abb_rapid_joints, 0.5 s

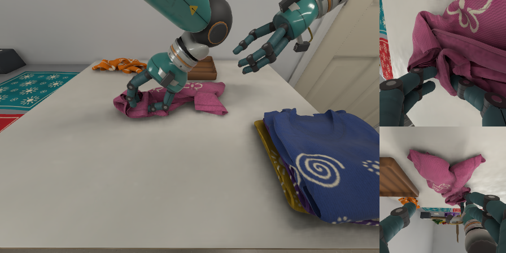R joints 70 54 -67 70 -51 58 11, 564 -135 927, 7 74 -67, -100 2 -7, 75, tips 0 -47 145, 12 46 146, -12 46 146. L joints 96 11 -112 59 -90 95 -24, 483 125 837, 0 69 -73, -1 -73 -69, 18, tips 0 18 146, 12 -16 147, -12 -18 147. Torso joints 488. Base. Head 0 45. Camera 189 0 1047, 71 0 -71, 0 -100 0
T_ROB_R: MoveAbsJ [70.3,54.0,-66.7,69.6,-50.6,58.3,11.4], vmax, fine, tool0;
T_ROB_R: g_MoveTo 75.2;
T_ROB_R: Set_thumb [0.0,-46.7,145.1];
T_ROB_R: Set_index [11.5,45.6,146.5];
T_ROB_R: Set_middle [-11.5,45.6,146.2];
T_ROB_L: MoveAbsJ [95.7,11.2,-111.9,59.4,-89.6,95.1,-23.6], vmax, fine, tool0;
T_ROB_L: g_MoveTo 17.5;
T_ROB_L: Set_thumb [0.0,17.8,145.7];
T_ROB_L: Set_index [11.5,-15.8,146.8];
T_ROB_L: Set_middle [-11.5,-17.8,146.7];
Set_torso [487.8];
Set_base [0.0,0.0,0.0];
Set_head [0.0,45.1];

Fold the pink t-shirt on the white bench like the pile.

T_ROB_R: g_MoveTo 75.8;
T_ROB_R: Set_thumb [0.0,-47.0,145.1];
T_ROB_R: Set_index [11.5,45.9,146.5];
T_ROB_R: Set_middle [-11.5,46.0,146.2];
T_ROB_L: MoveAbsJ [95.6,11.1,-112.0,59.2,-89.7,95.0,-23.6], vmax, fine, tool0;
T_ROB_L: g_MoveTo 4.8;
T_ROB_L: Set_thumb [0.0,9.0,144.1];
T_ROB_L: Set_index [11.5,-8.4,145.8];
T_ROB_L: Set_middle [-11.5,-10.1,145.6];
Set_base [0.0,-0.2,0.0];
